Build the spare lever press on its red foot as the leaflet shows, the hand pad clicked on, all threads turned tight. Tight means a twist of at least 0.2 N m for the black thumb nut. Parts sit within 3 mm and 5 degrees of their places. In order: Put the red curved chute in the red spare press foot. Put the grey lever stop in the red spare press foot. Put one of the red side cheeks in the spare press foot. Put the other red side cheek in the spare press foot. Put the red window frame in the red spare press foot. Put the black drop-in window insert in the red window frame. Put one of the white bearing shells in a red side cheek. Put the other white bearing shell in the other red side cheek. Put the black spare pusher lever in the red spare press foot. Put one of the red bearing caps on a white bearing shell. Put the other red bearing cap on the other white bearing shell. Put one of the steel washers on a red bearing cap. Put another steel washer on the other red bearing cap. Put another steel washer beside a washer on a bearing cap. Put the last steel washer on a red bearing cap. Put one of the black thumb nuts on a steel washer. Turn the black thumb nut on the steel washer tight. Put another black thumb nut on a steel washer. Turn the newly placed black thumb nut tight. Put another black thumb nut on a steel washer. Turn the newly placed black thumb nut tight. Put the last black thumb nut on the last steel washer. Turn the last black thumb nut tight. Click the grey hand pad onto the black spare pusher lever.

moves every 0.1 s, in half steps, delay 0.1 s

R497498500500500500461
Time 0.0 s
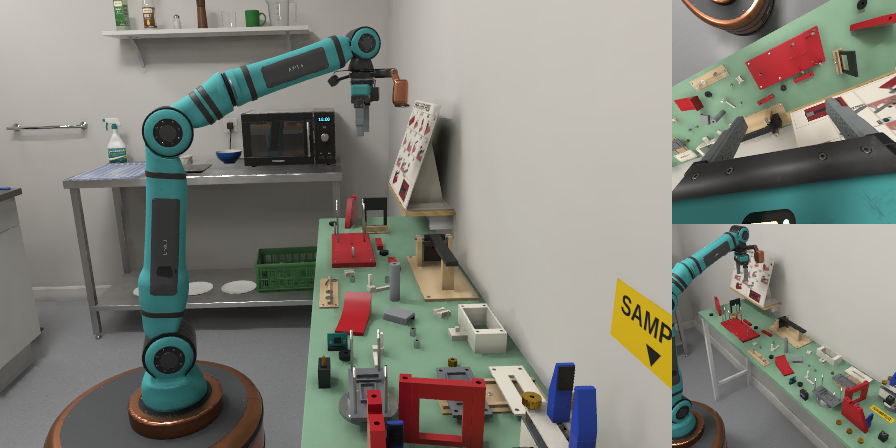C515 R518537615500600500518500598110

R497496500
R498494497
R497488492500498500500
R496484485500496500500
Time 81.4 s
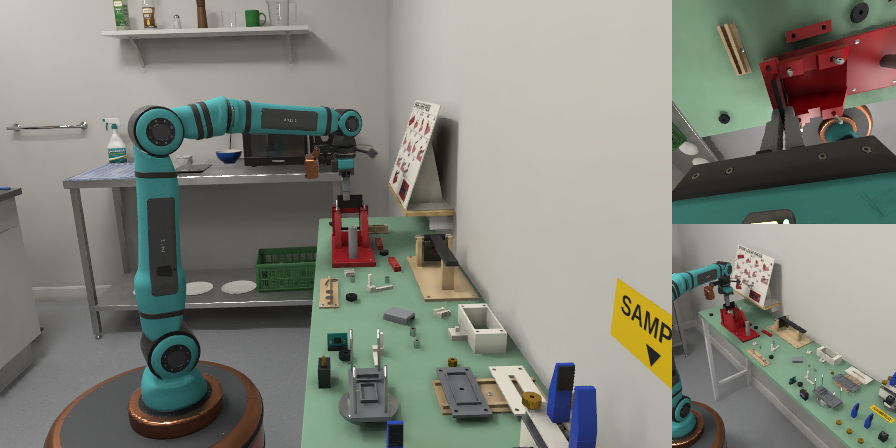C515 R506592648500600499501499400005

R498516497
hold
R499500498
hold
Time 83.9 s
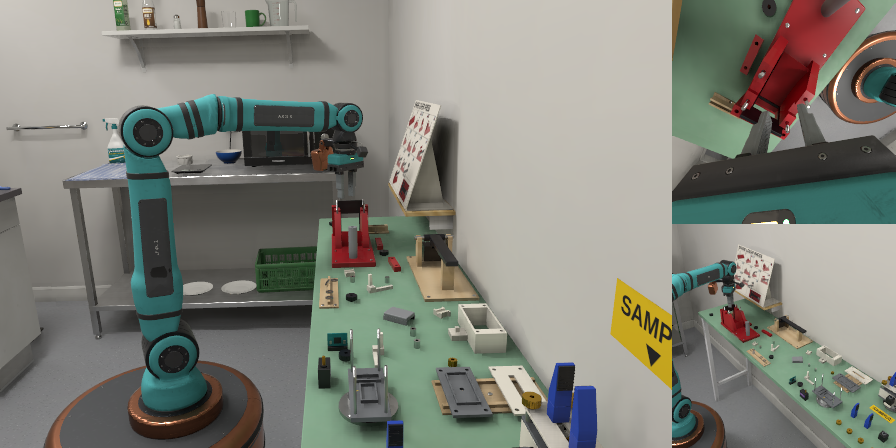C515 R506586633499600500422500438037

R497508437499600498500
R497506437500602500500
R498506438500602500500
R498506438500602500500
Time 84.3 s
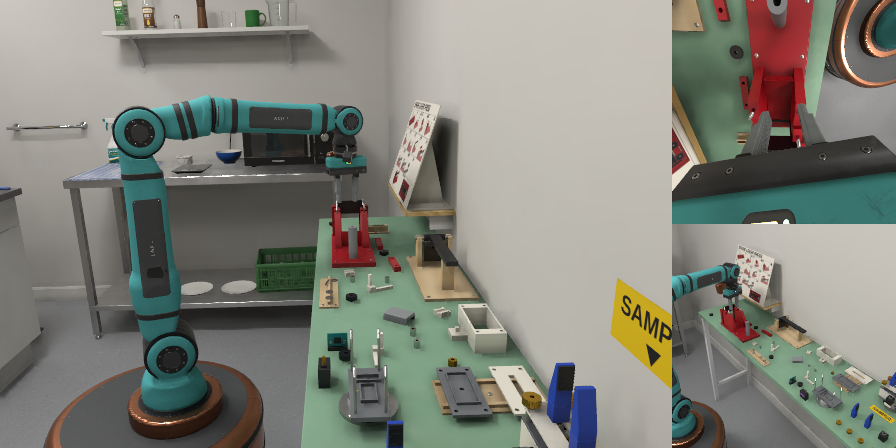C515 R506587623500600500401500488037

R497508440500600500500
R496508438499600498500
R496506438499600498500
R497506437499602498500
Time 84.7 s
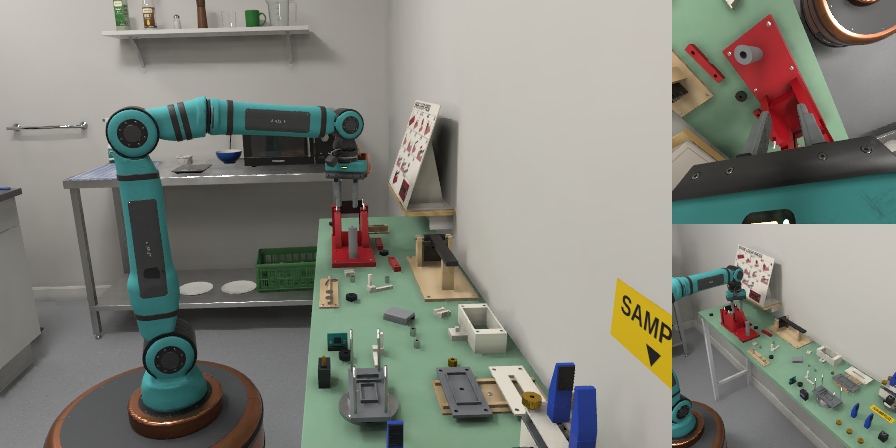C515 R506589615500600500406500535037

R497506440500602500500
R498508438500600500500
R497506440499600498500
R498506438499600498500
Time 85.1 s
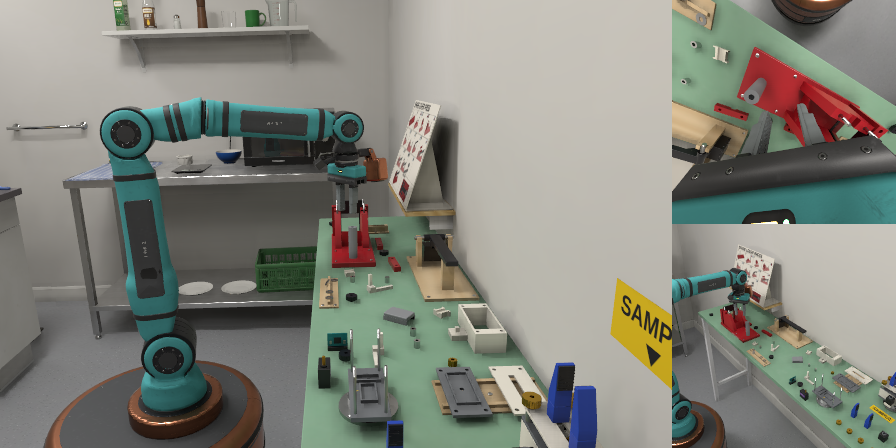C515 R506590604500600500445499583037

R497506440499600498500
R497508440500600500500
R497508440500602500500
R497508440500602500500
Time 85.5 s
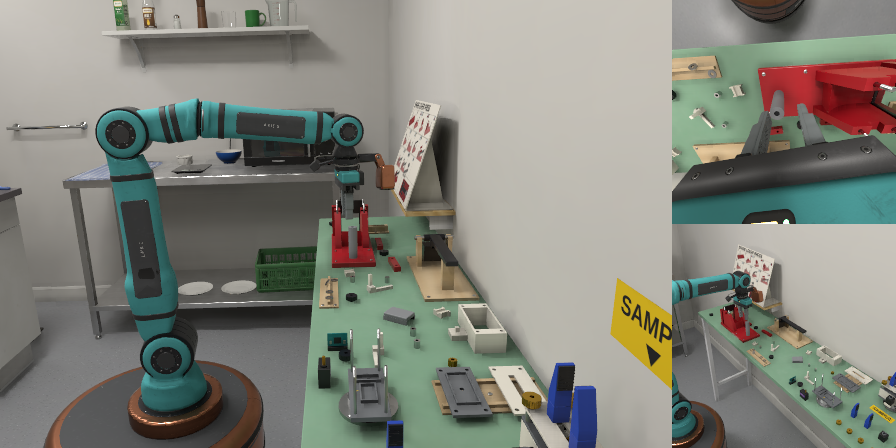C515 R506591596500600501489499599037

R498508438499602498500
R498508438497600500500
R497508440498600501500
R497508440498600501500
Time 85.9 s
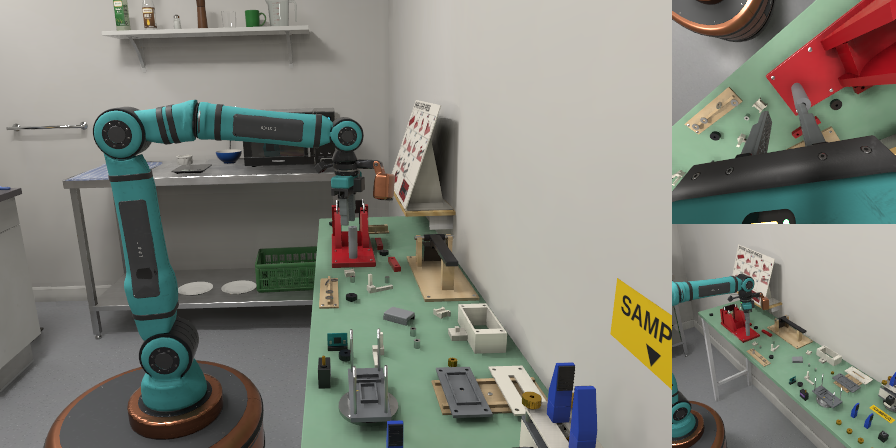C515 R506593587500600500543500590037

R497510440500600500500
R497514440499600498500
R496524442499596498500
R498536448500588500500
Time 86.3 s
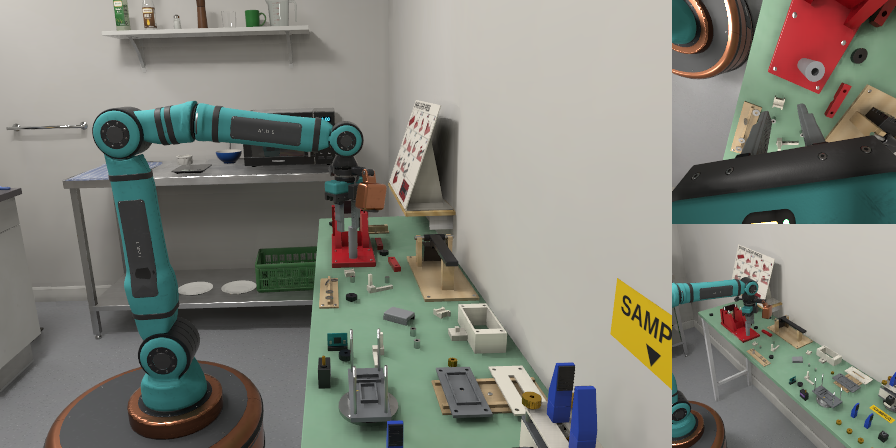C515 R506595577500600501584500554037

R498554458498570501500
R500568470498550501500
R498568481498530501500
R497558490
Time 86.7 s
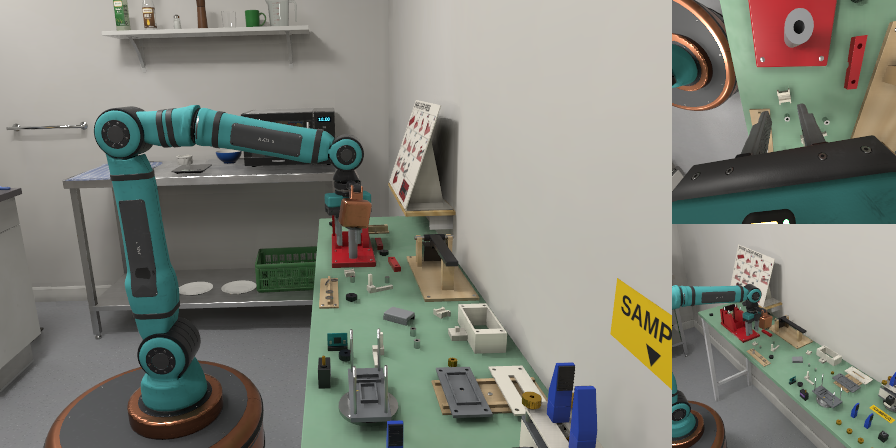C515 R506605570500600500598500518037

R498540497499506498500
R497524500
hold
R497502500500500500500
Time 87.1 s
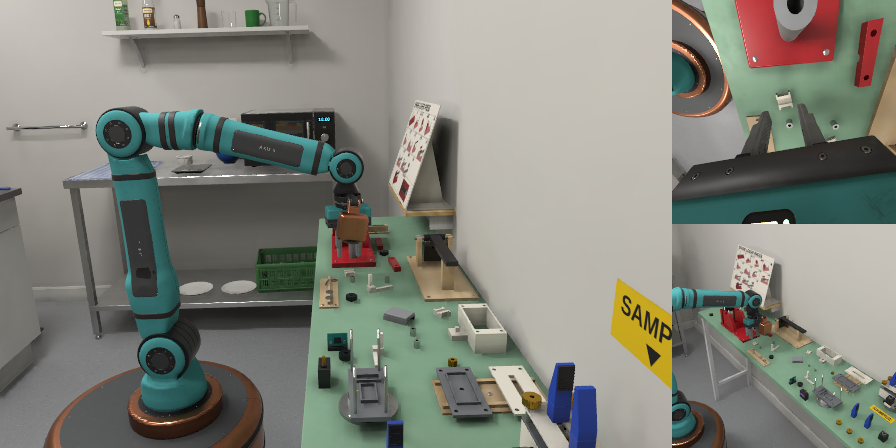C515 R506611570500600500599500515037

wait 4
R498498501
hold
hold
R498510501
R498524501
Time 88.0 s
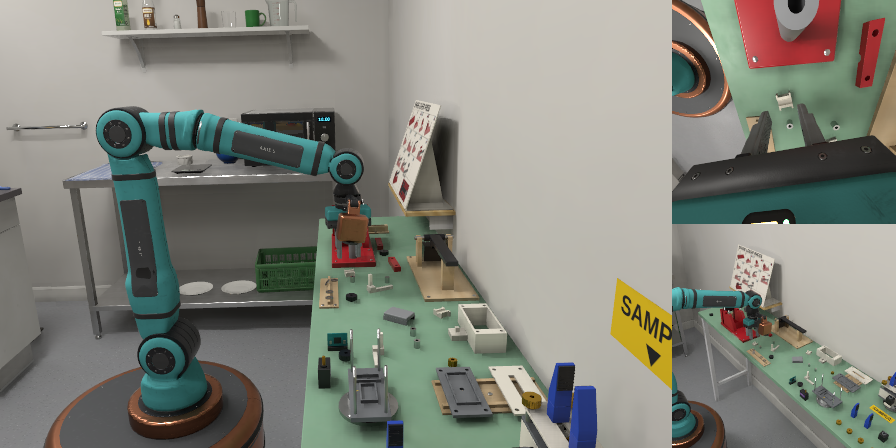C515 R506611570500600500599500515037

R501546502
R501560502
R500558500
R498546501
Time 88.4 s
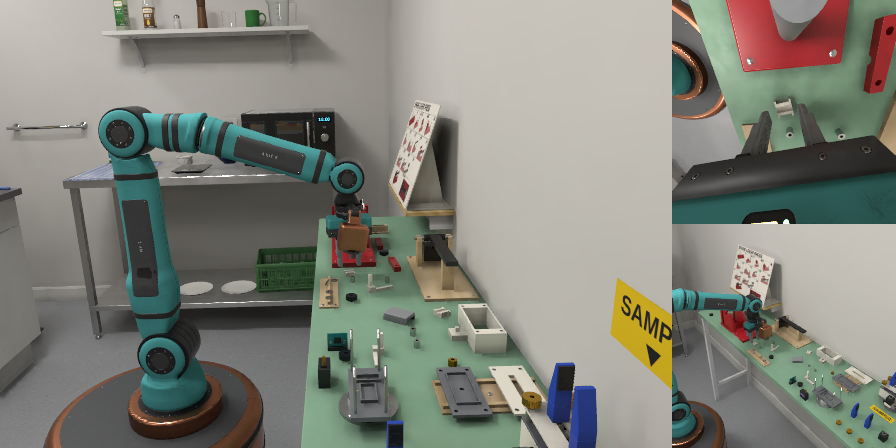C515 R506618570500600500599500515037

R497526500
R497512500
hold
hold
